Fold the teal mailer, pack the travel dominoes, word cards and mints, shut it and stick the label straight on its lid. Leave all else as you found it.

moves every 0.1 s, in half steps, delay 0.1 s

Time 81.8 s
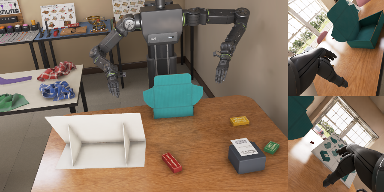C528 R448692615510582443513442419081t513490603i517589604m503590605r489590602l477586587e411668726 L598691639493599486549516586074t513504605i518418606m504417606r489417602l477417589e652624721

B552533437
B557535432
B559536429
B560536428
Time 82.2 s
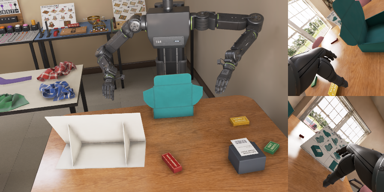C528 R438692607498582443496442418081t513490603i517589604m503590605r489590602l477586587e424668724 L590692602490599488565515575074t513504605i518418606m504417606r489417602l477417589e658624666

B559535429
B556533433
L498498504 B550531439
B543527448
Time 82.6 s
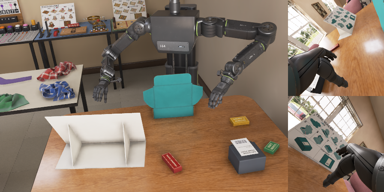C528 R428692603488582444482443420081t513490603i517589604m503590605r489590602l477586587e433668721 L576692571489599490577515562074t513504605i518418606m504417606r489417602l477417589e655624629

B535522458
B526517469
B515511480
hold
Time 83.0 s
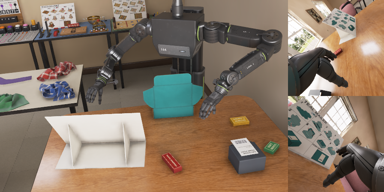C528 R419692601481582446472443423081t513490603i517589604m503590605r489590602l477586587e440668718 L563692550487599491584515552074t513504605i518418606m504417606r489417602l477417589e649624598

hold
hold
hold
hold
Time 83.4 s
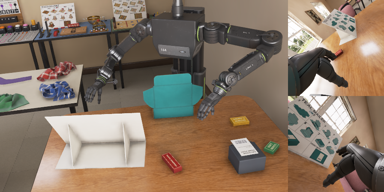C528 R419692602480582446471442424081t513490603i517589604m503590605r489590602l477586587e441668718 L561692549487599491585516551074t513504605i518418606m504417606r489417602l477417589e648624595

hold
hold
R501498504
hold
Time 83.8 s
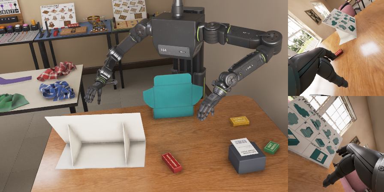C528 R419692601480582446471443423081t513490603i517589604m503590605r489590602l477586587e441668718 L561692549487599491585515551074t513504605i518418606m504417606r489417602l477417589e648624595

hold
hold
hold
hold
L461510469500502497500
